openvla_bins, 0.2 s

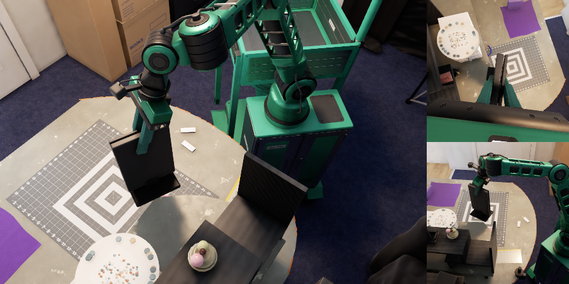R -185 5 874, -31 66 68, -49 -72 49, 26. Camera 1044, 2 -57 -82

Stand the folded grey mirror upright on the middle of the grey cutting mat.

92 120 139 126 141 150 40
